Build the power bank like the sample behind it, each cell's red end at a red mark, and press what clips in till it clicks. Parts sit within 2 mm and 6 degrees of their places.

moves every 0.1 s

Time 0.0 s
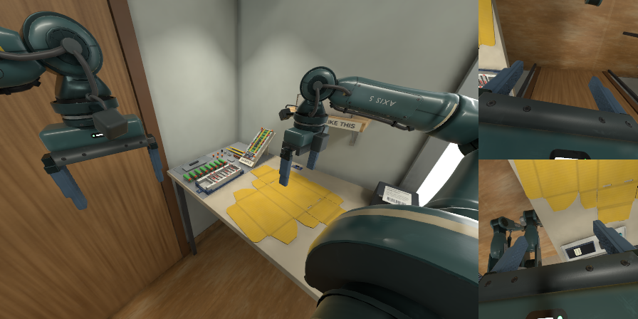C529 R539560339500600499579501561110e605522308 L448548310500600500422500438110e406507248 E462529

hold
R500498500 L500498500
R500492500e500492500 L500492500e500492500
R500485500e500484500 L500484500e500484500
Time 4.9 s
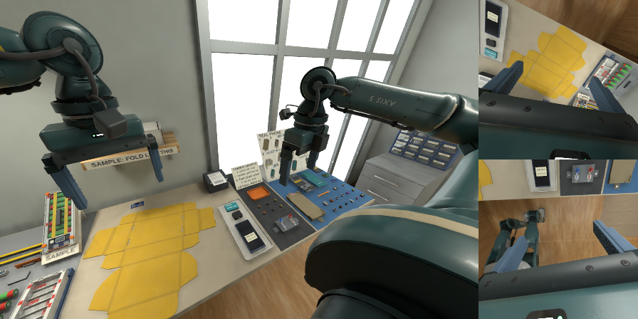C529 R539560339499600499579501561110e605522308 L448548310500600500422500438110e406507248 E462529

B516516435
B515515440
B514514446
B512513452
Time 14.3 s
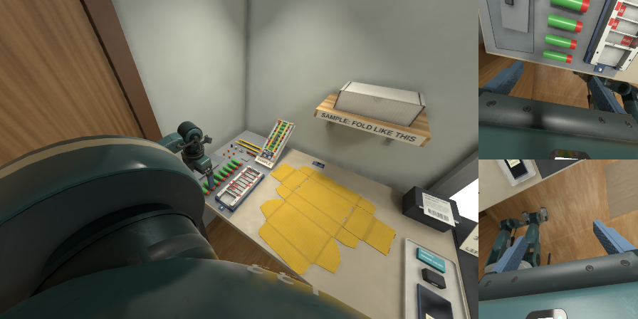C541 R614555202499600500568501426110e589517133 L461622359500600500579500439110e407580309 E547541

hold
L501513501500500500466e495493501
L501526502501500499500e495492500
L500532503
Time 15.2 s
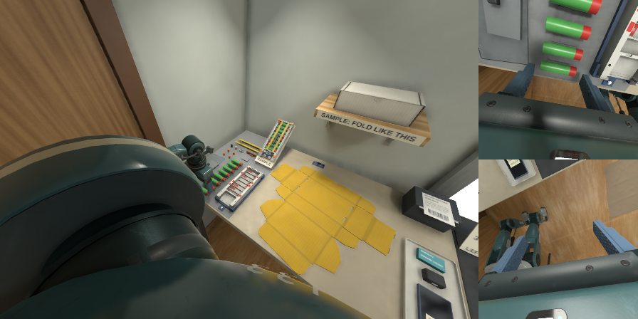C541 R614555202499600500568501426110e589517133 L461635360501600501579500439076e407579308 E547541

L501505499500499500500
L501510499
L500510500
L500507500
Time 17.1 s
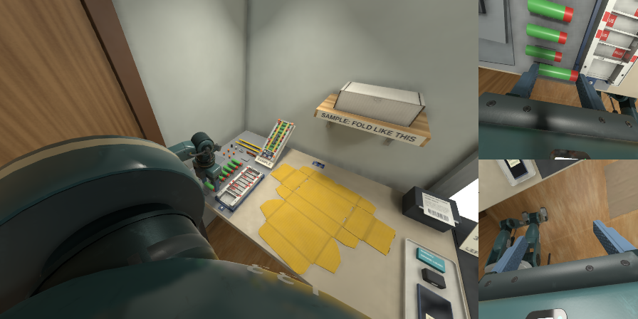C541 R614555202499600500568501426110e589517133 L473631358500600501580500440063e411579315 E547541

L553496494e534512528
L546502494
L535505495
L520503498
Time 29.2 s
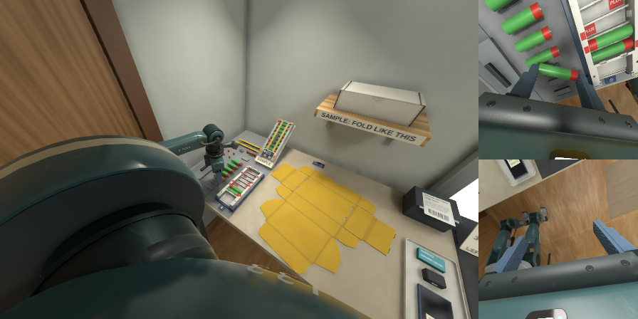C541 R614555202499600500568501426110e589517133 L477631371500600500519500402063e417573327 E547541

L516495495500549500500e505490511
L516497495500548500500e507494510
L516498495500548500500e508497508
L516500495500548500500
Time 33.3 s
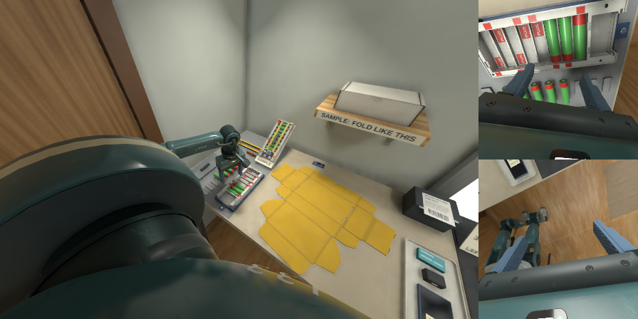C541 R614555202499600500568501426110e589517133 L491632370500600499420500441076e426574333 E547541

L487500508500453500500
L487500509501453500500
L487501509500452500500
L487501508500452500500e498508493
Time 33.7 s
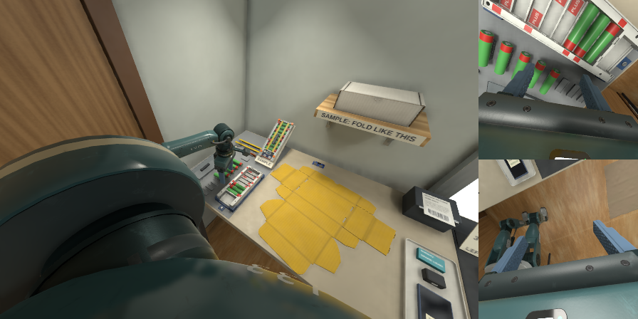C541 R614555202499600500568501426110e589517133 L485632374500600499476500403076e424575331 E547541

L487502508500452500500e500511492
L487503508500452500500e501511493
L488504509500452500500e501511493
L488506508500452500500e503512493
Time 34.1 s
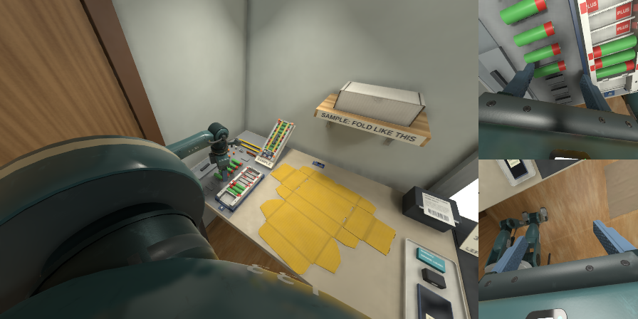C541 R614555202499600500568501427110e589517133 L480633377500600499544499410076e424580328 E547541

L489506507500456500500e503511493
L491505506500464500500e503510494
L494503504500476500500
L498501502500489500500
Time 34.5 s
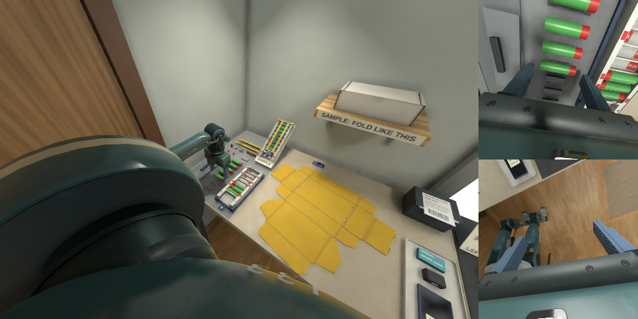C541 R614555202499600500568501427110e589517133 L477635379500600499579499439076e425584325 E547541

hold
hold
hold
L500505499
L500510499
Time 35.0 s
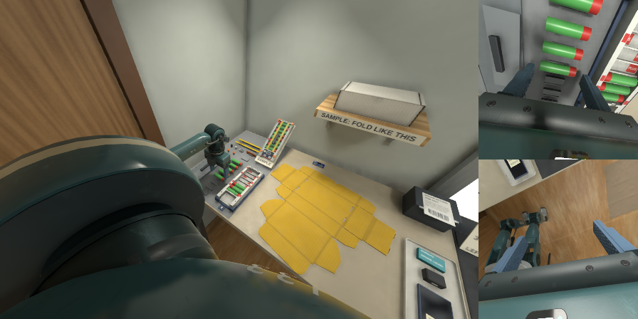C541 R614555202499600500568501426110e589517133 L477636379500600499580499440076e426584325 E547541

L500512499
L500509500
hold
L500501500
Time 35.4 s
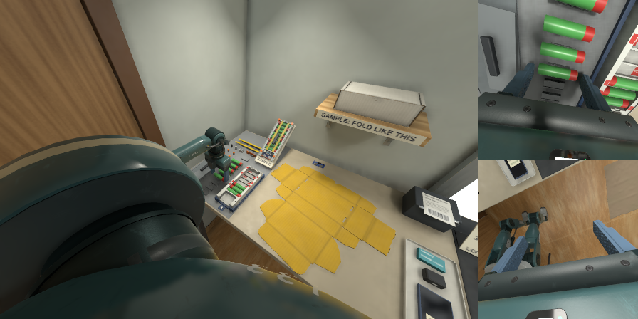C541 R614555202499600500568501426110e589517133 L477639379500600499580499439076e426585324 E547541

L500500500
L500500500500500500481
hold
hold
hold
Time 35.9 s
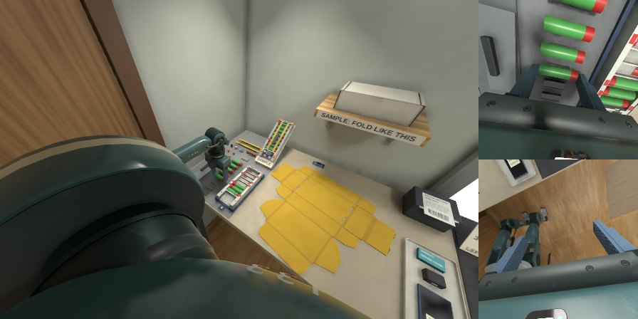C541 R614555202499600500568501426110e589517133 L477639379500600499580499439064e426585324 E547541

hold
hold
L502494499500500500492
L506483497
L517476493
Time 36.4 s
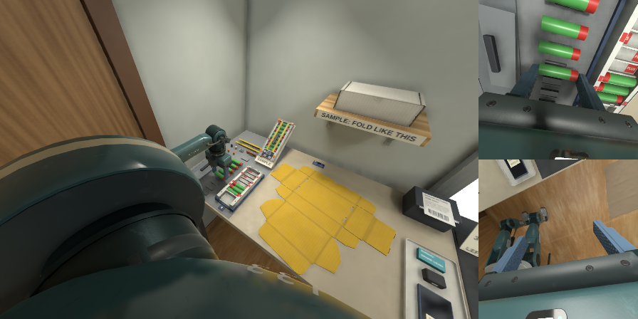C541 R614555202499600500568501426110e589517133 L479635378500600499580499440063e426585325 E547541

L531478487
L541485483e519501512
L546493481e523502512
L543499482e522501512
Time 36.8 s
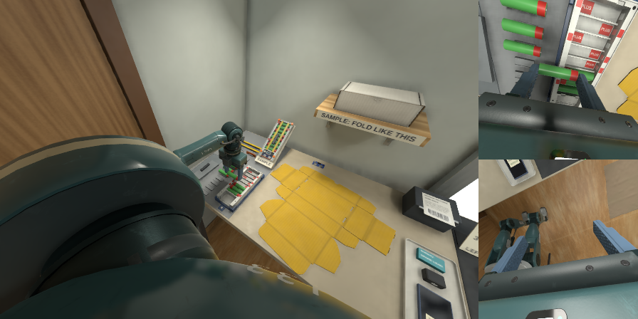C541 R614556202499600500568501426110e589517133 L496630371500600499579500439063e433585330 E547541

L535504485e520503508
L523504491
L511503496
L502501499
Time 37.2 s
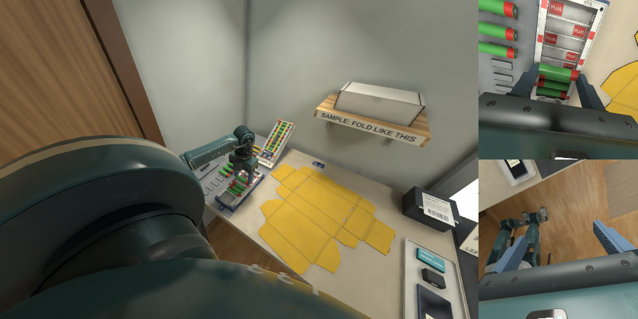C541 R614556202499600500568501426110e589517133 L504631368500600499579499439063e439587332 E547541

hold
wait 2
L500501500
L499503500
L499507499
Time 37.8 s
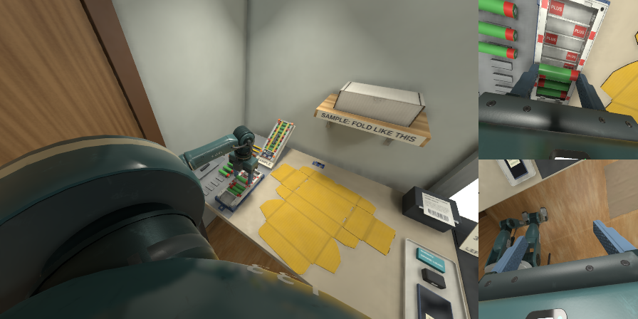C541 R614556202499600500568501427110e589517133 L504631368500600499579499439063e439587332 E547541

L500509499
L501509500
L500507500
L500504500
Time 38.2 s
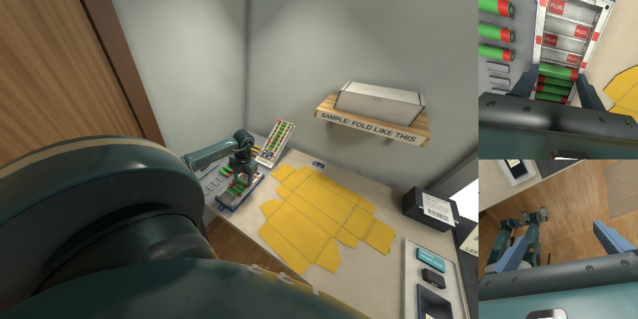C541 R614556202499600500568501426110e589517133 L504635368500600499579499439063e439588331 E547541

hold
hold
hold
L500500500500500500510
L500500500500500500508
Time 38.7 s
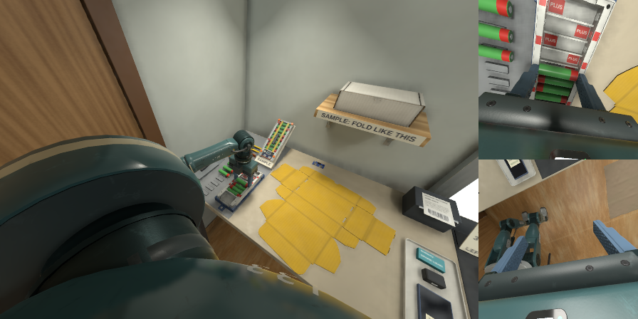C541 R614556202499600500568501426110e589517133 L504636368500600499579499439064e439588331 E547541

hold
hold
L497496502
L493489506
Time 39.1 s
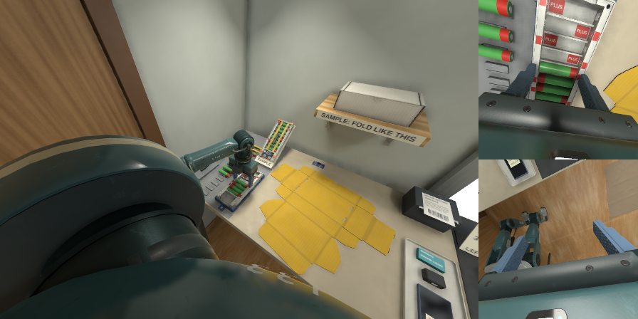C541 R614556202499600500568501426110e589517133 L504635368500600499579499439071e439587331 E547541

L484488513500500500505
L474493522
L466500528
L464503530
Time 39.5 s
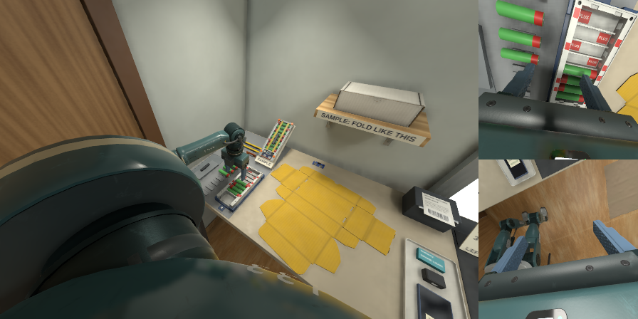C541 R614556202499600500568501426110e589517133 L494632376500600499579499439076e433582332 E547541

L467506527e489492500
L474509521e494497499
L483508514
L492504506
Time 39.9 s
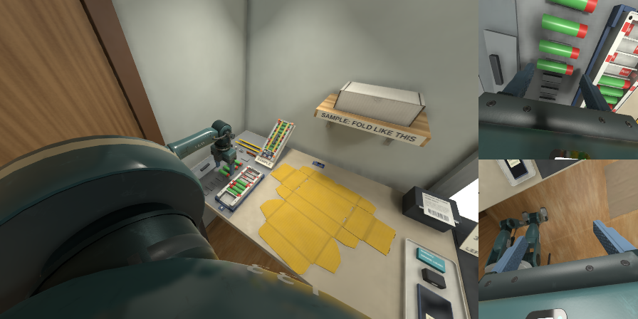C541 R614555202499600500568501427110e589517133 L483635385501600499580499439076e430579332 E547541

hold
L500500500
hold
L500503500
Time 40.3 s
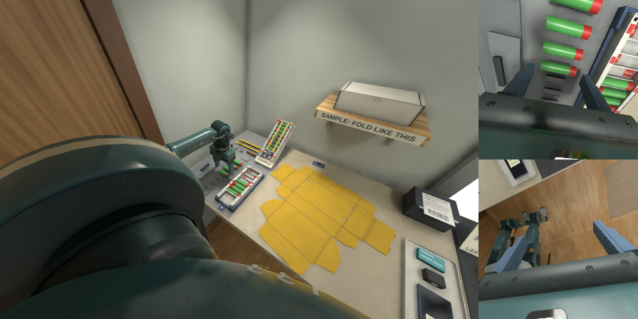C541 R614555202499600500568501426110e589517133 L482635386500600499579499439076e430579332 E547541

L501507500
L501510499
L501509500
L500506500
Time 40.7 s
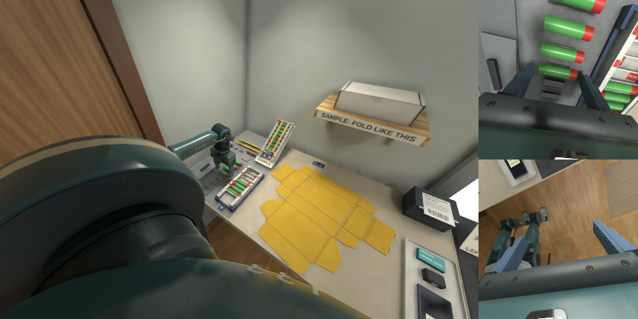C541 R614555202499600500568501426110e589517133 L482639386500600499580499439076e430581332 E547541

L500503500
hold
hold
L500500500500500500481
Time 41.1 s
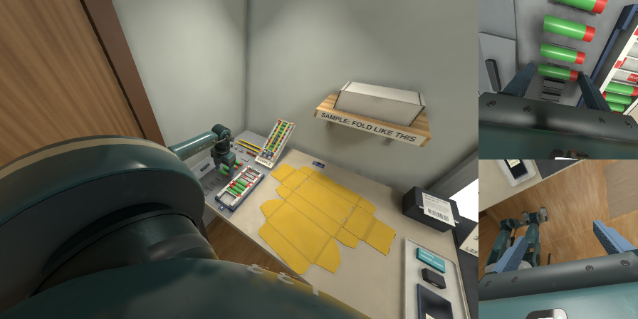C541 R614555202499600500568501426110e589517133 L482640386500600499580499439076e431581332 E547541

hold
hold
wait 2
L500500500500500500492
L502494499
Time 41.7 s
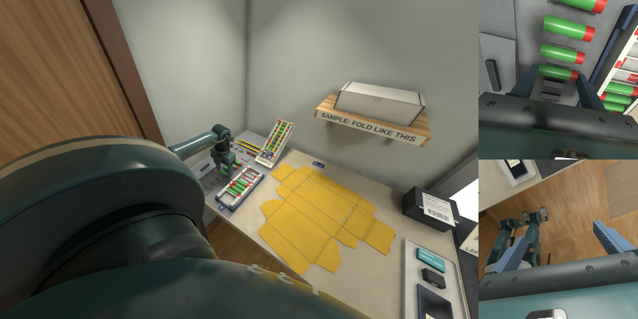C541 R614555202499600500568501426110e589517133 L482640386500600499580499439063e431581332 E547541

L506483497
L515476492
L528477485
L539485479
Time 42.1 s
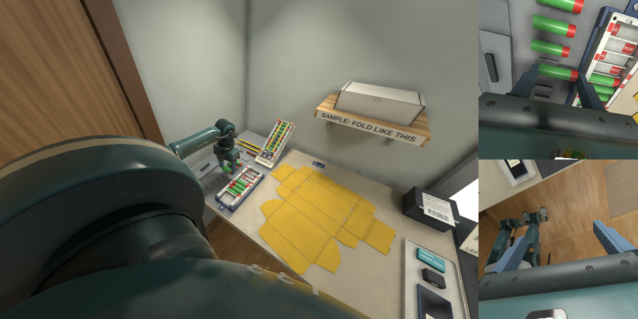C541 R614555202499600500568501426110e589517133 L489632382500600499580499439063e432580333 E547541

L543493477e526515502
L540500479
L533503482
L522504488
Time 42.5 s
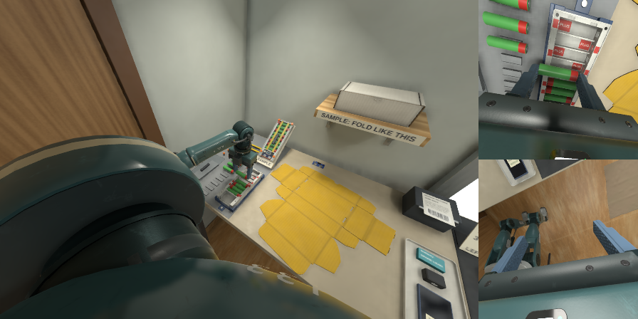C541 R614556202499600500568501426110e589517133 L505630373500600499579499439063e442585334 E547541

L510502495
hold
hold
hold
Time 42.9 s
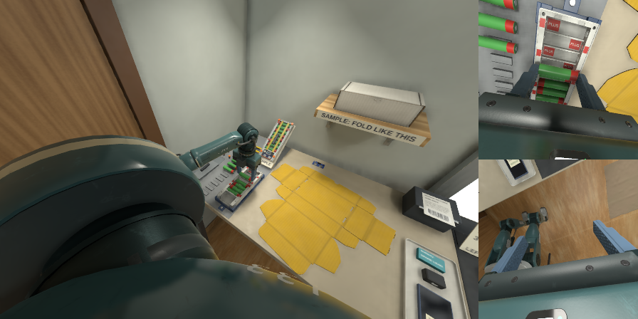C541 R614556202499600500568501426110e589517133 L508631372500600499579499439063e444586334 E547541

hold
L500502500
L499504500
L499507499
L500509500
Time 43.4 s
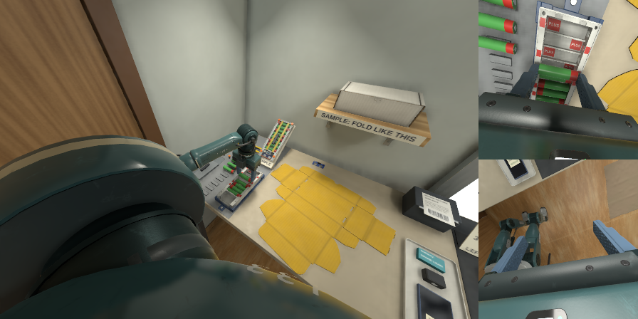C541 R614556202499600500568501426110e589517133 L507632372500600499579499439063e444587333 E547541

L501509500
L500507500
L500504499
hold
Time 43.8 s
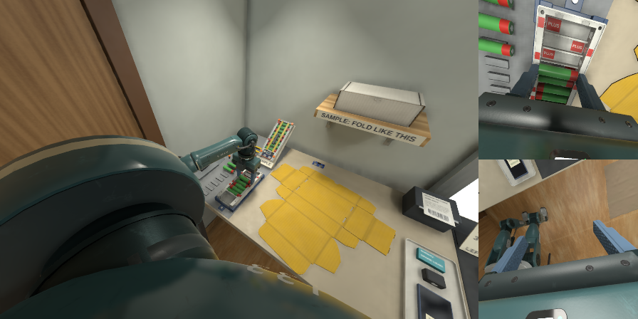C541 R614556202499600500568501426110e589517133 L507636372500600499579499439063e444587333 E547541

hold
hold
L500500500500500500510
L500500500500500500508
hold
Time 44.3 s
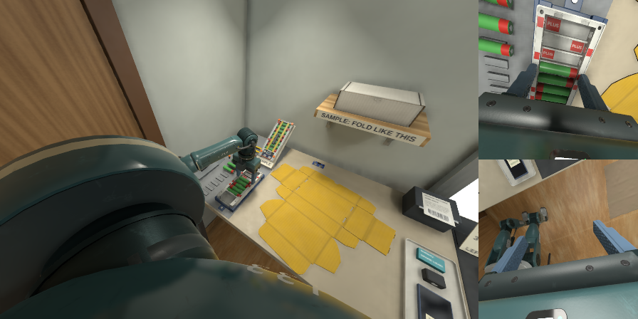C541 R614556202499600500568501426110e589517133 L507636372500600499579499439071e444587333 E547541

hold
L498496503
L494490507
L485488515500500500505
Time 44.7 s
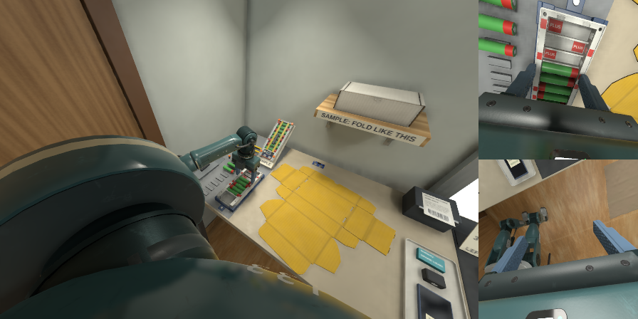C541 R614556202499600500568501426110e589517133 L506634373500600499579499439071e443586333 E547541

L475493524
L468499531
L467503533e491491503
L470506530e494494502
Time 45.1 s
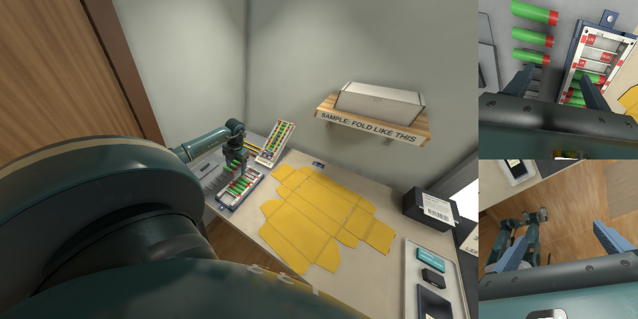C541 R614556202499600500568501426110e589517133 L495632385500600499579499439076e439582335 E547541

L475509525e497496502
L483508517
hold
L499501501
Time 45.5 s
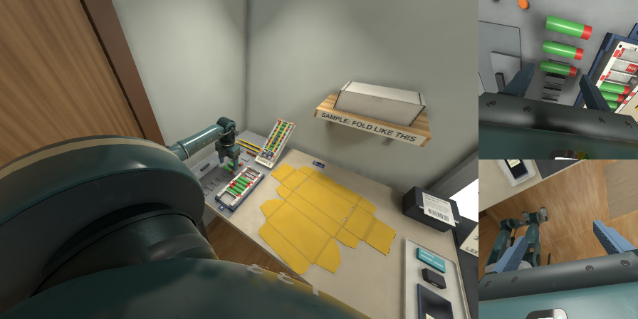C541 R614555202499600500568501426110e589517133 L487635392501600499579499439076e438580336 E547541

hold
hold
L500505499
L500510499
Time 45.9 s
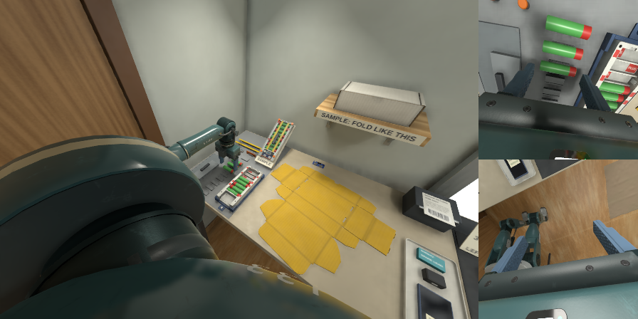C541 R614555202499600500568501426110e589517133 L487636392500600499579499439076e438581336 E547541

L500510499
L500508500500500500481
hold
hold
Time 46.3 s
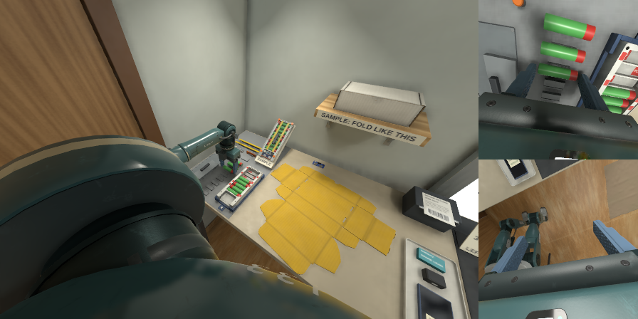C541 R614555202499600500568501426110e589517133 L487639392500600499579499439071e439582335 E547541

hold
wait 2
L501498500500501500492
L502492499500506500500
L504485497500514500500
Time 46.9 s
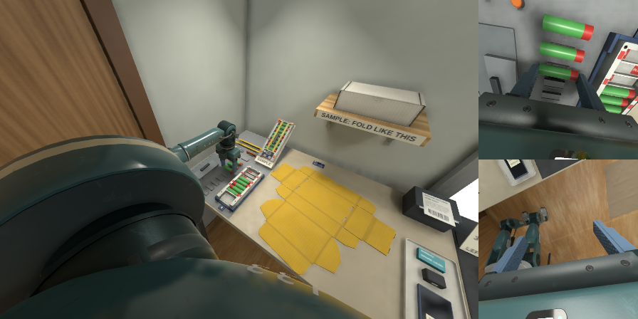C541 R614555202499600500568501426110e589517133 L488638392500600499577499437063e438581335 E547541

L506483496500528500500
L508486494500541500500
L509489494500547500500
L511491493500548500500e500495503
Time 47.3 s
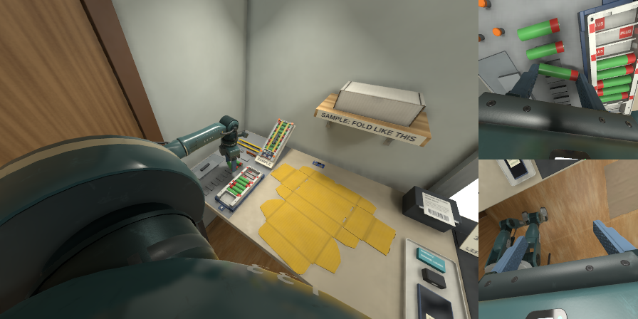C541 R614555202499600500568501426110e589517133 L491632390500600499535499406063e437577338 E547541

L512493492500548500500
L513495491500548500500
L513496492500548500500
L513498492500549500500
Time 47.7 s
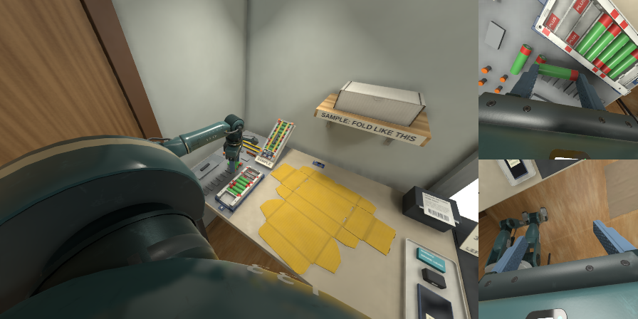C541 R614555202499600500568501427110e589517133 L496630386500600499466499406063e438575339 E547541

L514499491500548500500
L513500491500548500500
L513500491500548500500e505500502
L514499491500549500500e506501502
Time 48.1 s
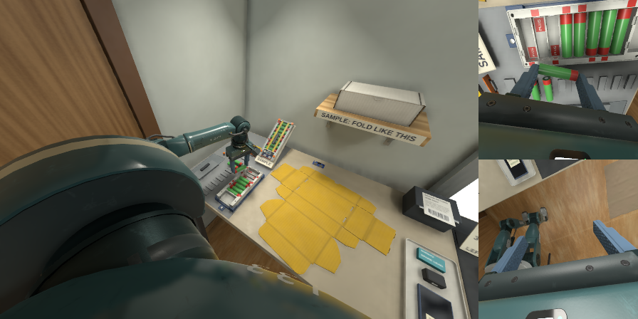C541 R614555202499600500568501426110e589517133 L502629383500600500413500450063e439573340 E547541

L514500491500548500500
L514500491500548500500
L513501491499548500500
L513502492499547500500
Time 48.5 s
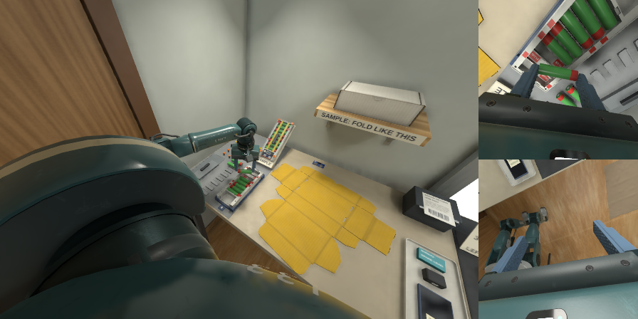C541 R614555202499600500568501426110e589517133 L507629379500600499402500518063e442573342 E547541

L511503493500541500500
L509503494500532500500
L504502497500518500500
hold
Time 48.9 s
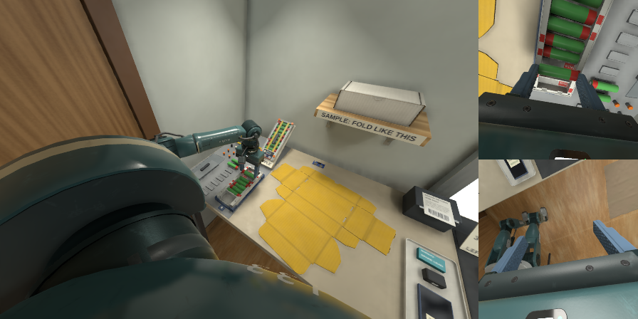C541 R614555202499600500568501426110e589517133 L511630376500600499420501560063e444572343 E547541

L499500500500501500500
hold
L500500500
hold
L500502500
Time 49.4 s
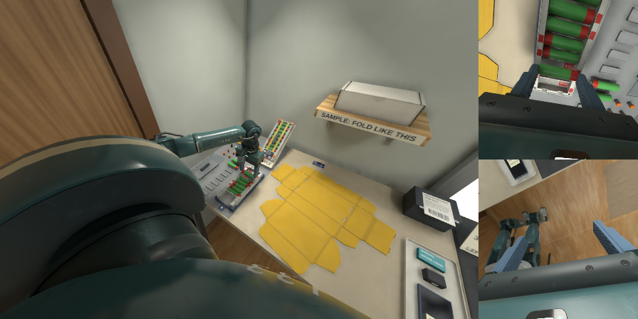C541 R614555202499600500568501426110e589517133 L511631376500600499421501561063e444572343 E547541

L500504500
L500507500
L501508500
L501508500
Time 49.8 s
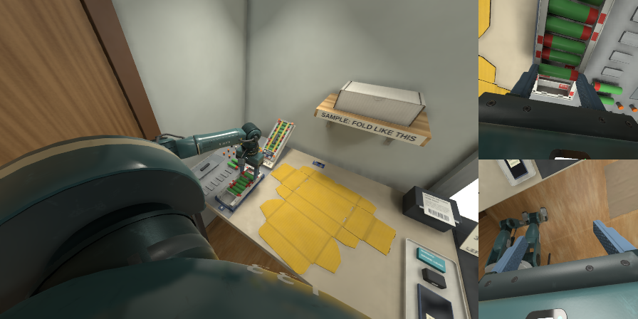C541 R614555202499600500568501426110e589517133 L511634376500600499421501561063e444573342 E547541

L500507500
hold
L500502500
hold
